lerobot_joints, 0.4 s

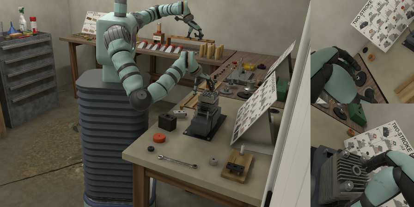R joints 24 45 -18 126 72 -94 48, 440 -191 203, 7 4 -100, 88 46 8, 81, tips 13 -8 104, 18 87 105, 3 87 106. L joints 65 85 -41 129 106 -82 63, 418 220 365, 0 -1 -100, -91 42 0, 25, tips 14 -14 91, 13 -65 92, 5 -37 62. Torso joints 321. Base. Camera 257 -1465 694, -3 91 -41, 100 5 3
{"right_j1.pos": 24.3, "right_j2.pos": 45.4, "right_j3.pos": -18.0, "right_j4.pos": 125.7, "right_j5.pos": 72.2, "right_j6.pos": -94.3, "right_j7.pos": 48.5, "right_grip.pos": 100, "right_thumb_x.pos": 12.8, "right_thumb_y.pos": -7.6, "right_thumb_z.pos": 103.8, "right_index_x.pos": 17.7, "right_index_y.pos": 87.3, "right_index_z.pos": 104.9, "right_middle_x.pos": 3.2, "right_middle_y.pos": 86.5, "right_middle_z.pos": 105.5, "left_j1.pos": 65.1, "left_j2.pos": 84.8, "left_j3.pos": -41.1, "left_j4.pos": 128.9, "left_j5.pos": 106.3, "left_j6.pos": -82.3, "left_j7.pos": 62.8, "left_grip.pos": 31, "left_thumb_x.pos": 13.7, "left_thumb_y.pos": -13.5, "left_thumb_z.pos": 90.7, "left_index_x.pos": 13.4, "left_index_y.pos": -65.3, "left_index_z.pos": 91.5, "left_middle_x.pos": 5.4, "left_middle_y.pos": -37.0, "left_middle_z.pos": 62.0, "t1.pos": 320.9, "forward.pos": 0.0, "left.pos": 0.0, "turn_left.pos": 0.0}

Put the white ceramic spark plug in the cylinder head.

{"right_j1.pos": 24.9, "right_j2.pos": 47.2, "right_j3.pos": -13.0, "right_j4.pos": 116.2, "right_j5.pos": 69.9, "right_j6.pos": -94.5, "right_j7.pos": 52.0, "right_grip.pos": 55, "right_thumb_x.pos": 13.1, "right_thumb_y.pos": 13.9, "right_thumb_z.pos": 104.6, "right_index_x.pos": 17.7, "right_index_y.pos": 68.1, "right_index_z.pos": 105.7, "right_middle_x.pos": 3.3, "right_middle_y.pos": 66.5, "right_middle_z.pos": 105.5, "left_j1.pos": 65.1, "left_j2.pos": 84.8, "left_j3.pos": -41.0, "left_j4.pos": 128.9, "left_j5.pos": 106.4, "left_j6.pos": -82.3, "left_j7.pos": 62.8, "left_grip.pos": 31, "left_thumb_x.pos": 13.8, "left_thumb_y.pos": -13.5, "left_thumb_z.pos": 91.1, "left_index_x.pos": 13.4, "left_index_y.pos": -65.4, "left_index_z.pos": 91.5, "left_middle_x.pos": 5.4, "left_middle_y.pos": -36.5, "left_middle_z.pos": 61.3, "t1.pos": 320.6, "forward.pos": 0.0, "left.pos": 0.0, "turn_left.pos": 0.0}
